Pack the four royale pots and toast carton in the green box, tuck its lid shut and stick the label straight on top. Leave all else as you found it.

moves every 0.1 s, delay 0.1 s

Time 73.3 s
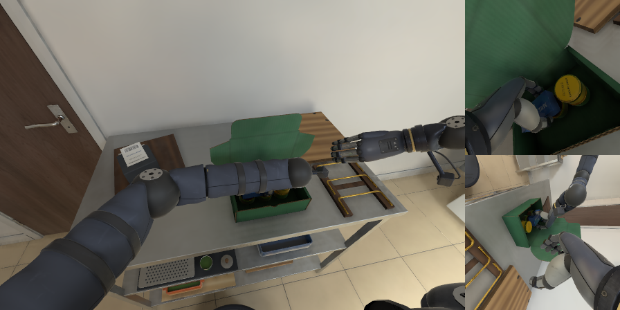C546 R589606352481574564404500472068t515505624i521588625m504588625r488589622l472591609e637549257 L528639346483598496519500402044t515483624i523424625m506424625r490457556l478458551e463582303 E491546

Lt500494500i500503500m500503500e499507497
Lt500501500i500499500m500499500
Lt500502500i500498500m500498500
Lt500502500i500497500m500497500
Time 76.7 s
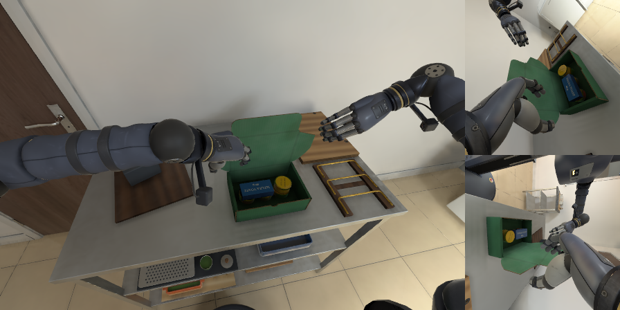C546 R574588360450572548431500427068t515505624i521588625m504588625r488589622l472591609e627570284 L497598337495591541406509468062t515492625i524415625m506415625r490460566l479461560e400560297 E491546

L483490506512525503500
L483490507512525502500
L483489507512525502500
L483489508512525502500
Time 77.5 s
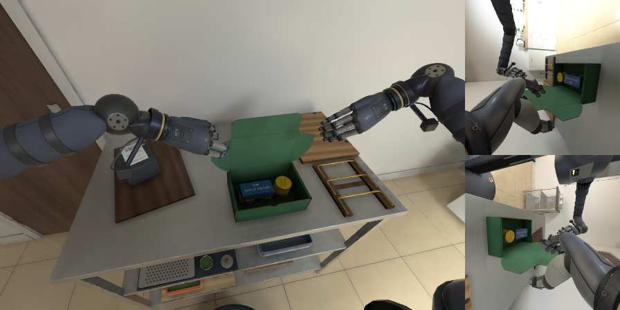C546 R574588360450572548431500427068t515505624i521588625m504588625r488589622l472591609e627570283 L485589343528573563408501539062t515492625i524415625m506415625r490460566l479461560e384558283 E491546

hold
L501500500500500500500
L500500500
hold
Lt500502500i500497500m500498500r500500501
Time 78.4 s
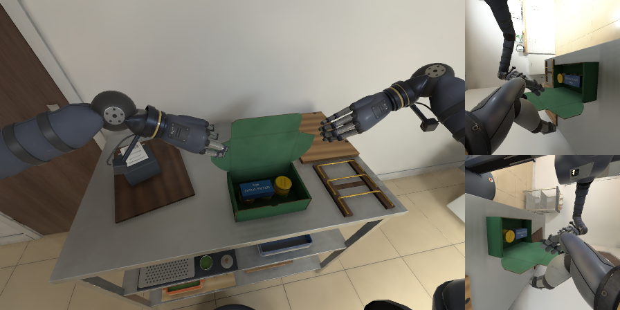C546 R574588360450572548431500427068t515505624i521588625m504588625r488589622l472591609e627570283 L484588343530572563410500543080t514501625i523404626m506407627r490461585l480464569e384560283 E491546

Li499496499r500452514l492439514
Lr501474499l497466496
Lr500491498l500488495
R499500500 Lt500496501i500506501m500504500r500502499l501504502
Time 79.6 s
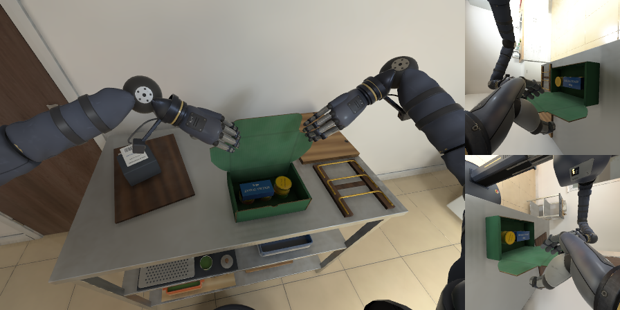C546 R564592364453580538437500422068t515505624i521588625m504588625r488589622l472591609e618573296 L493592351531580552414500551068t515494624i521411626m504410625r488411622l473410608e396560293 E491546

R487516507500500500500 L510516512
R489518506 L508518510
R492520504 L505519507
R495520501 L504520503501499499500
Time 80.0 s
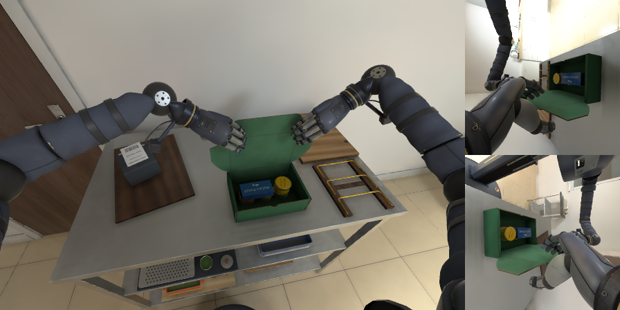C546 R558599368453580537437500422068t515505624i521588625m504588625r488589622l472591609e614576299 L497599357531580551414500551068t515494624i521411626m504412625r488411622l473410608e402564297 E491546

R497519498500503500500 L503520500501497500500
R497517497500508500500 L504518498500494500500e499502499
R496510494500516500500 L505511497500485500500
R495503491501523500500i500497500m500497500r500498500l500498500 L506504495500477501500i500502500m500502500r500502500l500501501
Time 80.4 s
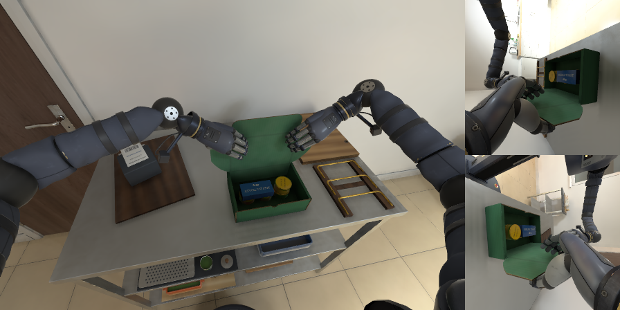C546 R556608368456580540433500426068t515505624i521588625m504588625r488589622l472591609e615580297 L499608358528580553412500547068t515495624i521411626m504412625r488411622l473410608e403567297 E491546

R495500489501525500500t501510500i500495500r500494500l500499500 L509501491500476500500t501494500r500505500l500504501e498482501
R495500488500524501500t502524499i500489500m500495500l499498501e522487473 L510500489500476499500t502487500i500505500m500503499l499504501e503499502
R493499489500524501500t503536495i500484499m500492499l499496501 L511499490500476500500t502478499i500509500m500504499e509511504
R491499489500525500500t503531494i499486499 L512498492500474500500t503470496i500514499m500507499l499502501
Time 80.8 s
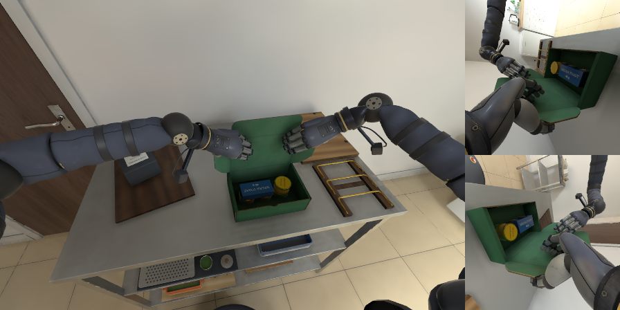C546 R555608365473580553411500454056t515513624i521582625m504585625r488585622l474590609e625576285 L501609355508580559401500514063t514491624i521414626m504414625r488415622l474412609e402562298 E491546

R490499489500525500500t503525492i500485497m500489498r500497500l498498501 L513498493500474499500l499502501
R488499489500522500500t502515496i500490498m500488499r500489500l498498501 L515498494500476499500t504475493i500514497m500513499r500505500
R487500490500517501500t501504500i500496500r500484500l499500500 L516499496500481500500t503480494i500511498r500511500l498500500
R488501493500512501500t498480505i500511503m500502502r500494500l500495500 L516500498501486500500t502486496i500509499m500511499r500512500
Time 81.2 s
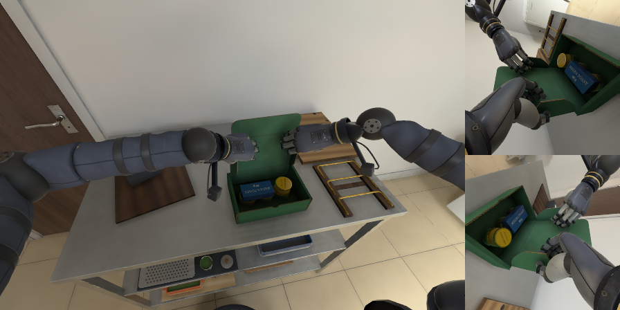C546 R552608360494580560401501488013t516539620i521563623m504572624r488580622l473587610e630571278 L506609352486580558403500477027t515468622i521430624m504423624r488417622l474414610e411568301 E491546

R489501496500508500500t498476504l499492500 L513501500501491501500t500498500i500503500m500506500r500512500
R492501498t499478502m500504501 L508501500t498523505i500490502m500496501r500501500l500511500
Rt500488500i500502500 Lt498528505m500494502r500497500
Rt501496500l500496499 Lt499525503
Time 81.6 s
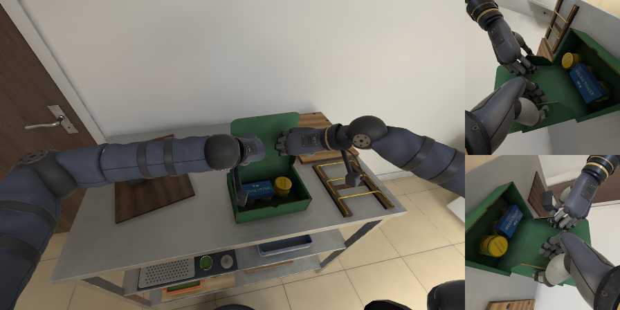C546 R547609358501580560400500501043t514515625i521573626m504573625r488573622l472579610e629571278 L510609351478580556407500464017t516465622i521435624m504432624r488431622l473417610e419570304 E491546

Rt501501500 L500500500t499514501
Rt501505500 Lt499506500
R501497500499500501500t502496500i500510500m500510500r500510500l500508500 L499497500499500499500t500508499i500492500m500492500r500492500l500492500
R505488501496500504500t502486499i500518500m500518500r500518500l501515500 L494489499497500495500t500514498i500483501m500483500r500486500l500487500
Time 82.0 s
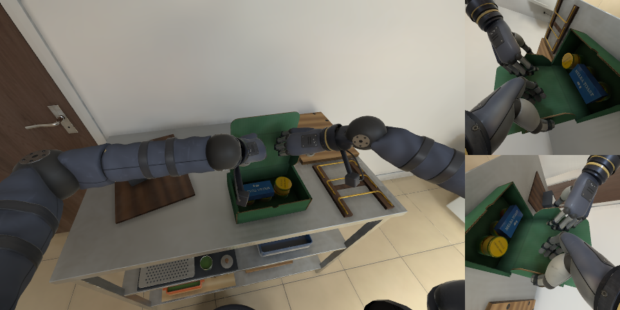C546 R547609358501580560400500501048t514510624i521573626m504573625r488574622l472575609e629571278 L511609351478580556407500464050t515492625i521427625m504427625r488426622l473424610e419570304 E491546

R511479502492501507500t502479498i500521500m500520500r500520500l501518498 L489479498495499491500t500521497i500479501m500478500r500483501l500482497
R517472503488501510500t501482498m500514500r500514499 L482472496493499486500t500518497i500485500r500484500
R522472504485501513500t500494500l499506497 L476472496491499482500t500501500l499492497
R526478505481502516500t499505501l499504498 L473479496488498478500t500491502r500495499
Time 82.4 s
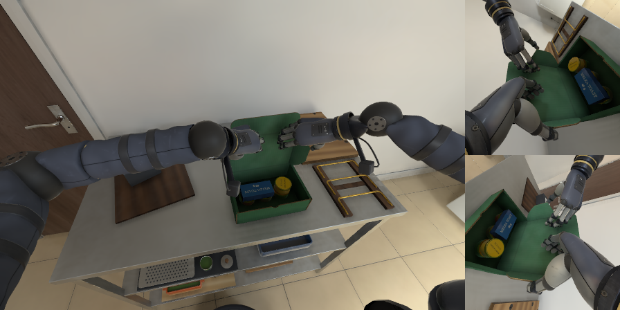C546 R552601358493586550401490503090t516490623i521595626m504595626r488595622l473594608e631568277 L507601350489586550408510462093t515513622i521406626m504405626r488407623l473406607e411569301 E491546

R527485507479502518500t499508502 L472486496486498476500
R527491507478502519500t499506501 L472491497486498475500t500495501
R526494507478502519500 L473494497487498474500
R524496507478502519500 L474496497486498475500
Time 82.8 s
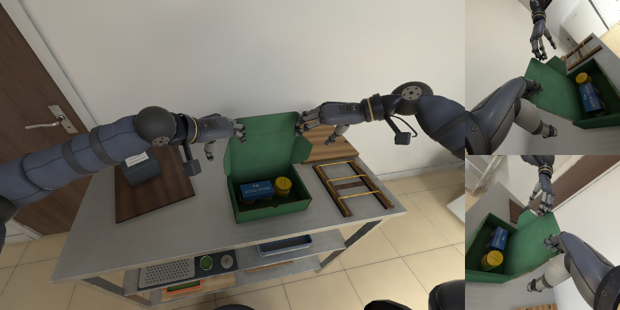C546 R563594360469592523407466512086t515496625i521597626m504597626r488597621l473594607e631569277 L496594347520592533417533456086t515504624i521404626m504403626r488403622l472402606e394574290 E491546

R520499507478502518500 L477499500486498475500e479514473
R514503509478502518500 L483503504486498474500
R508508512478502518500 L488507509486498474500
R502512515479502518500 L493511513487498475500
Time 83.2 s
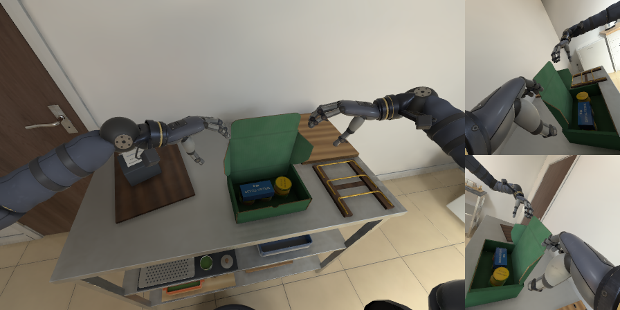C546 R571592362443582495420447530085t515497625i521597626m504597626r488597621l473594607e626575284 L487593347554583515436552444085t515504624i521404626m504403626r488402622l472402606e385581278 E491546

R496514516479502518500e475526523 L498515515487498475500
R493516516478502518500e469531523 L501517517486498474500
R492517515480501517500e466529521 L502517517487498476500
R492514511484501513500e473520516 L502514513490499481500
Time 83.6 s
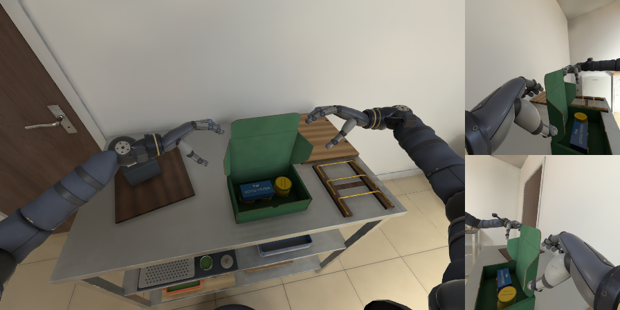C546 R569597368422557473438440551085t515497625i521597626m504597626r488597621l473594607e615586293 L487598353582557502460560431085t515504624i521404626m504403626r488402622l472402606e391599273 E491546

R494509507489501509500e482512510 L502509508493499487500
R498504503495501504500 L502504503497499494500
R500501500499500501500
R500499499 L500499499500500500500
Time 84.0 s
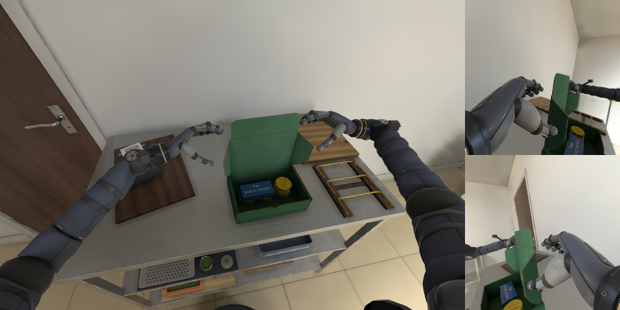C546 R567601371415539466448441562085t515497625i521597626m504597626r488597621l473594607e606592298 L488602357592539498474559423085t515504624i521404626m504403626r488402622l472402606e400609271 E491546

hold
R498500501 L501500500t500498501r500503500l500503501
R493500501498499499500 L507499499498499500500t500491501i500503500m500502500
R487500500497498499500t500501500i500499500r500497500l499501500 L513499499497498500500t500498500i500501500m500499500
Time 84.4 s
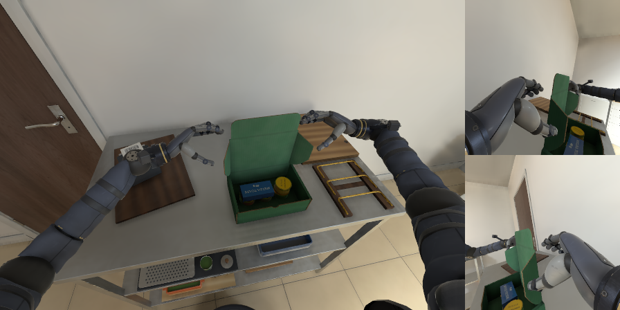C546 R566601371415539466448441562085t515497625i521597626m504597626r488597621l473594607e606592299 L488602357592539498474559423085t515503624i521404626m504403626r488403622l472403606e400609271 E491546

R481499498499498500500t500509501i500497501m500498500 L519499501499498500500t500491501i500504501m500502500
R478499496501499500500t500503500i500498500m500497500 L522499503502499500500t500501500i501500500m499500500
R480498495504500501500t500509501i500496500m500497500e498514492 L521499502505500501500t500493500i500504500m500503500
R483498494507500502500t501519500i500490500m500494500 L517498500507500502500t501487500i500507500m500504500
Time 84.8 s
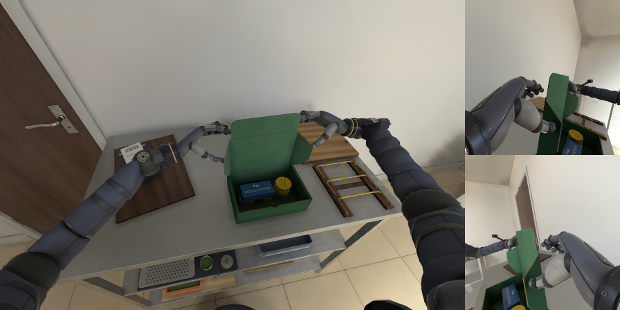C546 R559601371416539463446443561078t515502625i521594626m504595626r488595621l472595607e605594298 L496601357592539500475558422076t515496625i521407626m504404626r488405622l472405607e403609274 E491546

R485498493509500502500t501524499i500488500m500493499 L514497498509500502500t501485500i499507501m500505500
R489498490510500502500t500492499i500504499m500501500 L512498495511500502500t500509499i500496500m500499500
R496499485513500503500t500482498i500509499 L509500487514500502500t500515499i500493499m500498500
R501501481517500504500t500479498i500509499 L506501481517499503500t500517498i501493499
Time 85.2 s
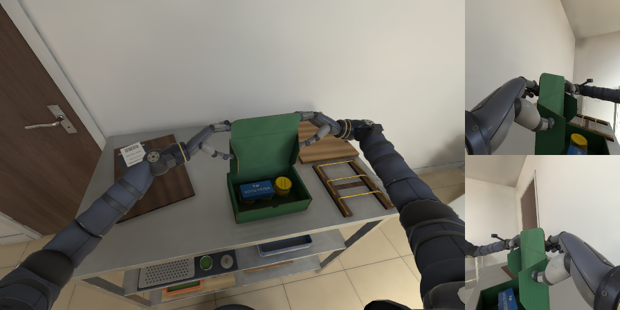C546 R552600367415542468447434553058t515515625i521586626m504590625r488595621l472595607e605599294 L502600357591542505473567431065t515489625i521411627m504408626r488405622l472405607e408612274 E491546

R504503479518500504500t500488498i500503500 L505503479517499504500t500510498i500498499
R504504478517500504500t500493499 L505504479517500504500t500505499e505514482
R504506478517500504500t500498499i500499500e499517480 L505506479517501503500t500494501i500502500m500501500r500506500l501504502e507515481
R505508479517500505500t501501500e497518481 L505508478517501503500t500487502i500504501m500502500
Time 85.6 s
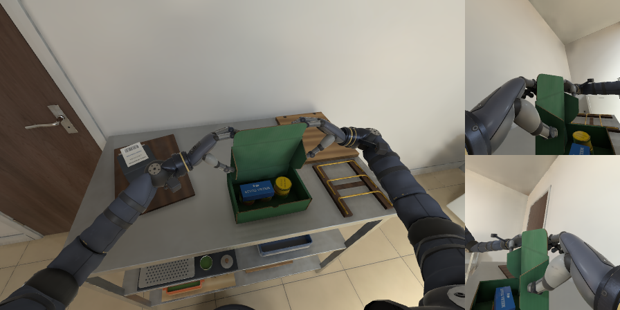C546 R553601359413544479451419534086t515493623i521595625m504593626r488595621l472595607e608604286 L504602349588544517470581450086t515506623i521405625m504406626r488405622l472405607e410619267 E491546

R504511479517500504500 L505510478517500503500
R504511479517500504500t500509502i500498500m500499500 L505511479517500503500r500502500l500502501
R504513480517499504500t500513502i500496501m500498500 L505513480518500504500t500497500
R503514481517499504500t500510502i500497501r500493500l500495502 L505514481518500504500t501499500i501502500
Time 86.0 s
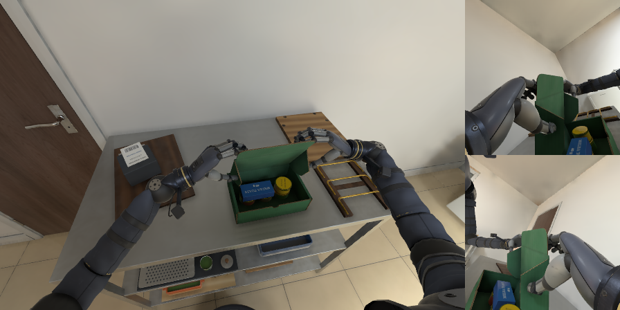C546 R556606350410543492457411511084t515494623i521593625m504593626r488595621l472595607e607611277 L506606340586542529465590472075t515497625i520406626m504408626r488411622l473409609e414626257 E491546

R502515482517499504500t500505501i500498500l500494502 L504516483517501504500t501500500l500501500
R503516483517499504500r500494500 L504517484517501504500t500501500i501501500
R503518484517500504500t501501500i501500500 L503518485517500504500t500501500
R502519486517500504500e495507491 L503518486517500503500
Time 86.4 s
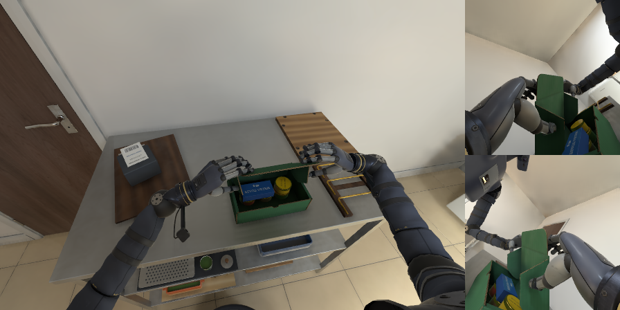C546 R557612343408538502462409486076t514501625i520591625m504592626r488588621l472589609e605616272 L508612332584538539460591497076t515498625i521406625m504408626r488412622l473411609e421632248 E491546

R502519487517499504500t501500500 L503519487517500503500t500501500
R504517490514499503500i500501500r500501500l500501500 L501517489515500503500
R508509496507500501500t501496500i500504500m500505500r500506501l500505498 L493509494t501504500i500496500m500495500r500495501l499495498e496500494
R514499503500500499500t501491499i500510499m500511500r500512501l500511495 L485499497499501500500t501510499i500492500m500489500r500487501l499489495e486497498
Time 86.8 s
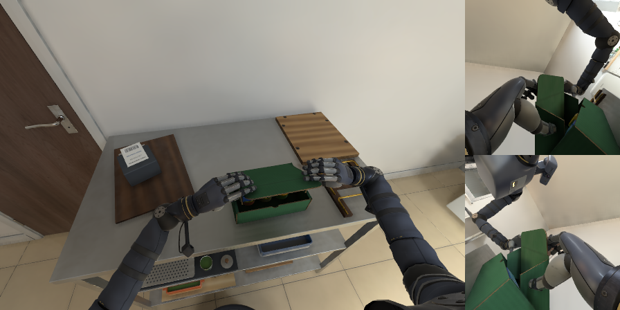C546 R559620338406531511467413464077t514500625i521592626m504592626r488587621l472590609e603619269 L508620327582531548455587520077t514499625i521407626m504408626r488412622l473410609e426635240 E491546

R522492510494499498500t501489499i500511499m500513500r500514500l501509496 L475492499493501499500t501512499i500491500m500487500r500484500l499487494
R526489513490499498500i500506499r500510499 L471489501491500498500i500494499r500488499
R524488512490500498500t500496499i500503499r500508499l499507497 L474489502491500498500i500495498l500495498
R517490509492500498500l499506497 L481491502492500498500i500495498
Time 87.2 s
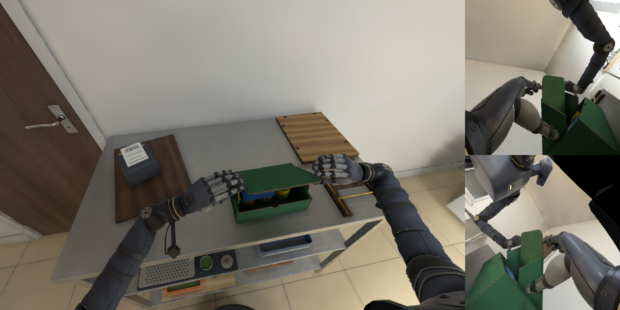C546 R568618341406533508466411470096t515489623i521604625m504605626r488602622l473599605e605615273 L499618326582533546456589514096t515511623i521397625m504395626r488395622l472397603e418633239 E491546

R508495505m500501500 L490494501495500499500i500495499
Li500497499
hold
hold
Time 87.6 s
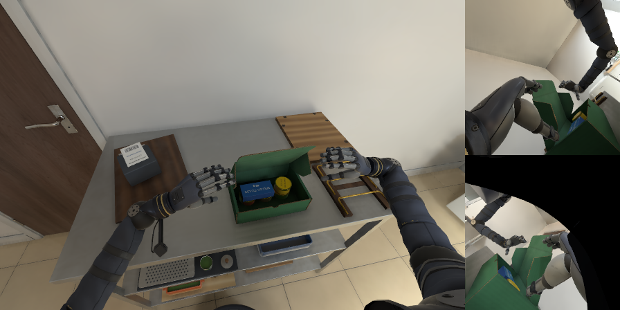C546 R572615343407535506464410476096t515488623i521606624m504606626r488607621l472605602e607612276 L494615327583536543458590507096t516512623i521394624m504394626r488394622l472395602e414631239 E491546

hold
hold
hold
R500500500499500500500
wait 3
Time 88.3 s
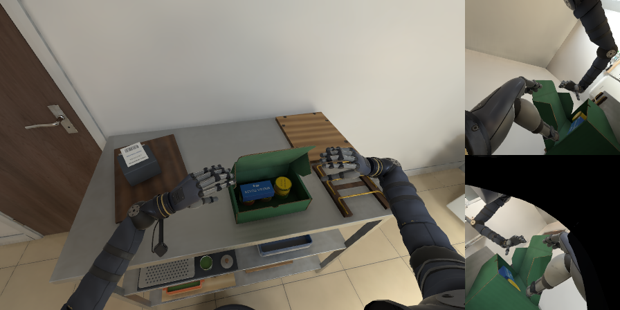C546 R572615343407536505464410477096t515488623i521606624m504606626r488607621l472605602e607612276 L494615327583536543458590507096t516512623i521394624m504394626r488394622l472395602e414631239 E491546

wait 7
R504496506499500495500 L498495500498498506500
R508491512497499489500 L496489501495497512500
R510488518496499484500 L494484501493495516500e454471518
R512487521495499481500 L494481501492494519500e442455529
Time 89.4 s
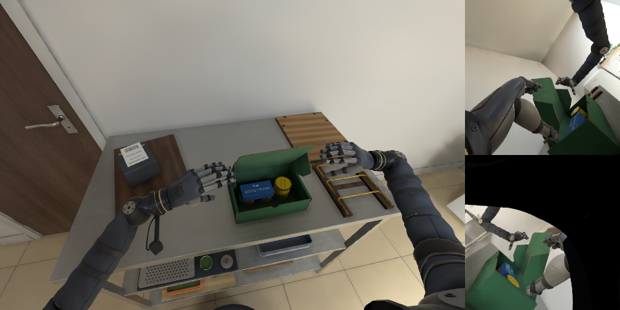C546 R575614347411546503455413479096t515488623i521606624m504606626r488607621l472605602e608609279 L493613327576548543447585501096t516512623i521394624m504394626r488394622l472395602e408628241 E491546

R512487522495498480500 L494480500492494519500e445445535
R510489521495498481500 L494481500493494518500e459446534
R508490520495499482500 L495481500493495517500e478459530
R500494522495499480500 L495480500491494520500e494472531
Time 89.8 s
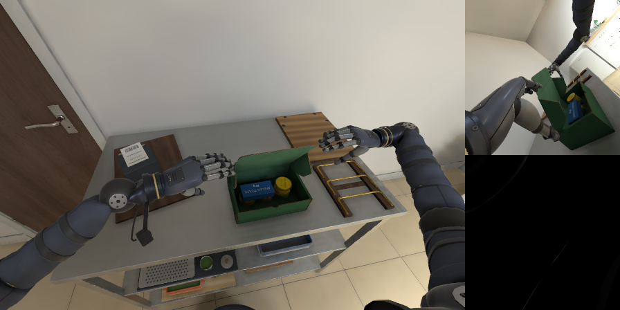C546 R580609356428570496432429484096t515488623i521606624m504606626r488607621l472605602e611597290 L489605327555572543425565486096t516512623i521394624m504394626r488394622l472395602e386607255 E491546

R490499525494498477500 L494478501489492523500
R475507527493498475500 L494476504489491524500
R462514528493498475500 L495476506489490525500
R455519528494498475500 L499476509489489524500
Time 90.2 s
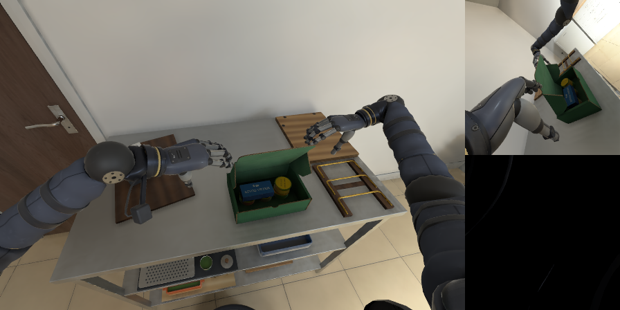C546 R574612367457589486411456487096t515488623i521606624m504606626r488607621l472605602e605587303 L486596328521591535411532469096t516512623i521394624m504394626r488394622l472395602e387594272 E491546

R453521526494498475500 L504475513488487522500
R452523520494498478500 L518477520490484513500
R452526514495498481500 L533481530495480501500
R460524508497498486500 L541486536499479492500
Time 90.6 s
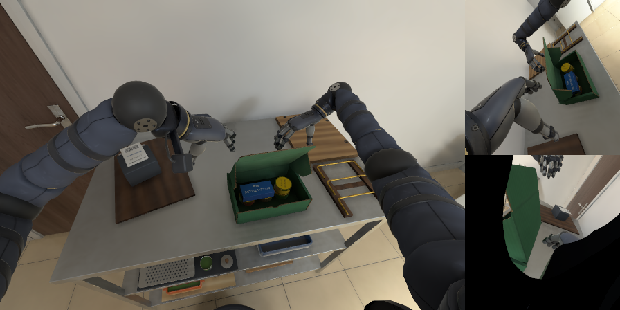C546 R554622377491597475402488487096t515488623i521606624m504606626r488607621l472605602e587582317 L490586335491597521416504446096t516512623i521394624m504394626r488394622l472395602e402577294 E491546

R470519503499499491500 L543490537502479487500
R483511500500500495500 L545492536503480485500
L546492536504480484500
R501500499500500500500 L547497528505478486500
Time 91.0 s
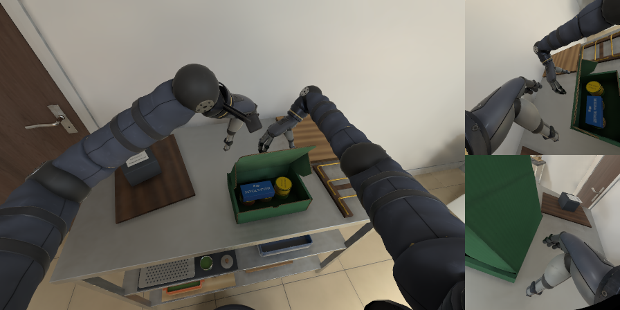C546 R544629378504596473401500486096t515488623i521606624m504606626r488607621l472605602e575581321 L510581352503598521440518422096t516512623i521394624m504394626r488394622l472395602e422575304 E491546

L547503516505476489500e545501507
R500500500 L539506504505478492500e538492506
L528507495504483496500e529486505
L515506494502490499500e518489503
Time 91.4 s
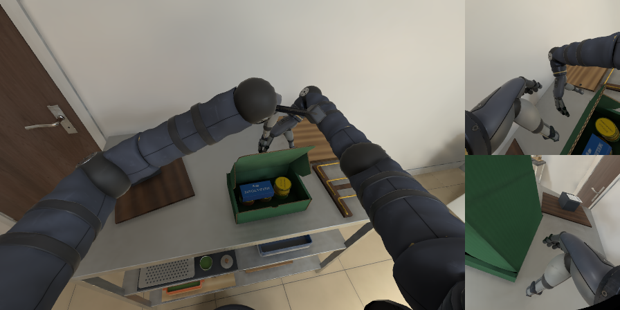C546 R544629378504596473401500486096t515488623i521606624m504606626r488607621l472605602e574581321 L528582358509595529472530409096t516512623i521394624m504394626r488394622l472395602e440574307 E491546

L505503497501496499500
hold
hold
hold
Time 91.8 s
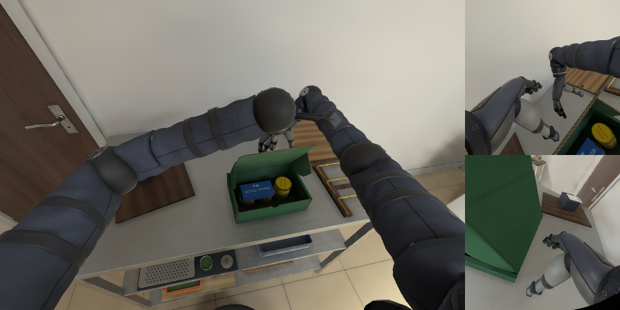C546 R544629378504596473401500486096t515488623i521606624m504606626r488607621l472605602e574581321 L531583357508595531478532408096t516512623i521394624m504394626r488394622l472395602e445571308 E491546

hold
hold
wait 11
L501503494e498495501
L503507488501500500500e496489502
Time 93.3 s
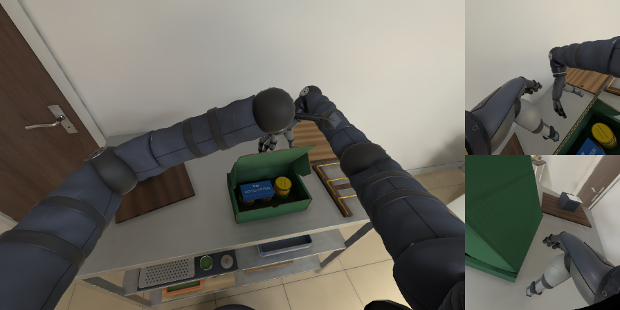C546 R544629378504596473401500486096t515488623i521606624m504606626r488607621l472605602e574581321 L530583357508595531478532408096t516512623i521394624m504394626r488394622l472395602e445571308 E491546

L504511480502500500500e495487502
R499500500500499500500 L506515473503500499500e496486502
R496502499 L506520470504499499500t500501500e499485502
R492505498 L505523470505499499500e501494501
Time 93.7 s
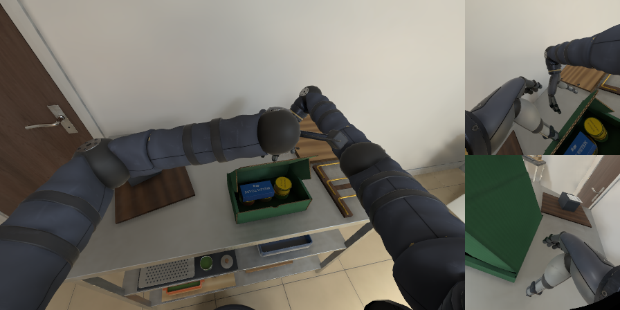C546 R544629378504596473401500485096t515488623i521606624m504606626r488607621l472605602e574581321 L532588348508594534478535409096t515511623i521394624m504394626r488394622l472395602e443566309 E491546

R485511495 L505526471505500499500
R479515493 L505529473504501499500t500502499
R477517493e497511496 L505531476503500499500e508531494
R478516492 L504532478503500499500t500503499e508542490
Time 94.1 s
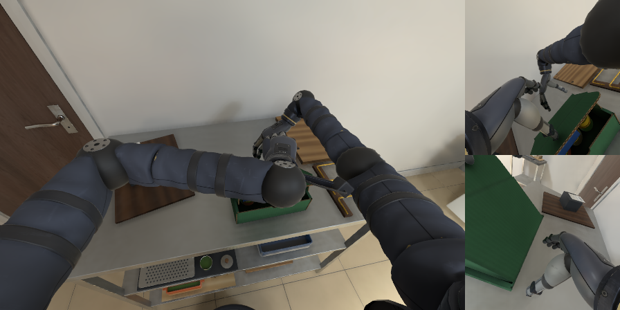C546 R538633376504596473401500485096t515488623i521606624m504606626r488607621l472605602e572585320 L534599336510591541479542412096t515511623i521394624m504394626r488394622l472395602e444568309 E491546

R482513491 L503531482503500500500t501503499e505545487
R486511490 L502530486503500500500e503545484
R491509490 L502530489504500499500t501503499e500544481
R495506489 L501529491504500499500e499540479
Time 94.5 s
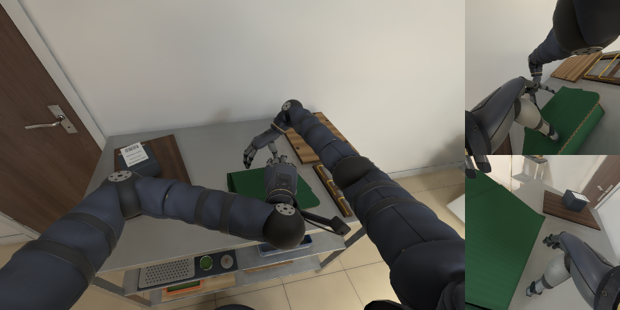C546 R529640372505596473401500485096t515488623i521606624m504606626r488607621l472605602e572590318 L536613328511589545480546414096t515512623i521394624m504394626r488394622l472395602e447587303 E491546

R498502492 L501526493504500499500e498534480
R500501495 L500522495504500499500e497528482
R500500498 L499519498505500499500e496525483
R500500499 L499518500505500499500e496523483
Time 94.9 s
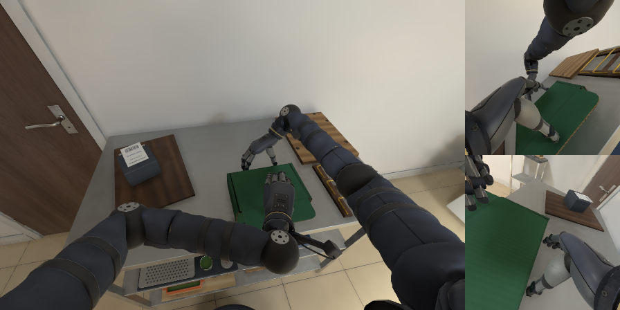C546 R528642369504596473401500485096t515488623i521606624m504606626r488607621l472605602e575593316 L537624325512585550480552417096t515513623i521394624m504394626r488394622l472395602e446603295 E491546

L498517503505500499500e495520483
L497516505505500499500e494517484
L498514506505500499500t501500500e495508492
L499510506e497499501
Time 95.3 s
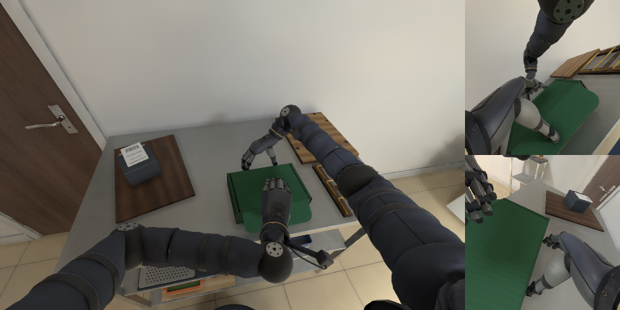C546 R528642369504596473401500485096t515488623i521606624m504606626r488607621l472605602e575593316 L536631326513582556481558421096t515513623i521394624m504394626r488394622l472395602e444612288 E491546

L501502502500501500500e499496505
L504494496496503501500
L507490491493504502500
L510489489491504503500t502502499
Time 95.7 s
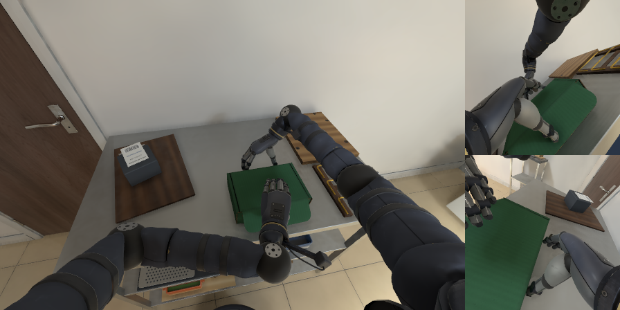C546 R528642369504596473401500485096t515488623i521606624m504606626r488607621l472605602e575593316 L537631326515582555479557420096t515513623i521394624m504394626r488394622l472395602e444611288 E491546

L512488489489504504500
L512487489487505504500t500501500
L511485493485506505500e512487509
L509484498485506505500t499499501e511479515
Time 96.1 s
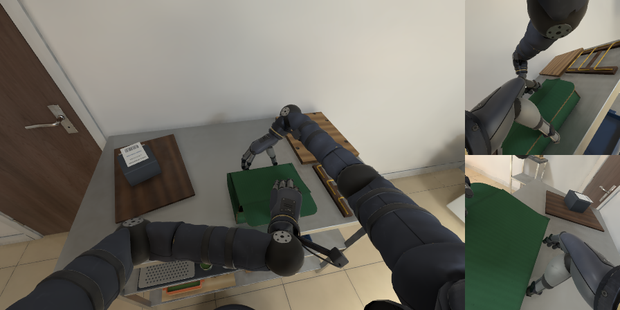C546 R528641369504596473401500485096t515488623i521606624m504606626r488607621l472605602e575593316 L542626320513591539471541414096t516514622i521394624m504394626r488394622l472395602e449609290 E491546

L507486501488505504500t499499500e509479515
L504490501491503503500e506484511
L502494500495502502500t500499500
hold
